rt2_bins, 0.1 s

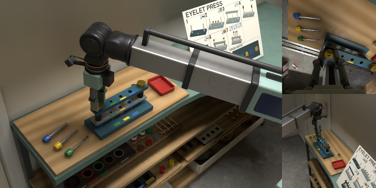R 674 353 136, 0 0 -100, 39 -92 0, 27. Camera 59 795 842, 53 -54 -66, -67 -74 7

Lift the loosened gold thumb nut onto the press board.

0 128 128 128 127 129 170 207
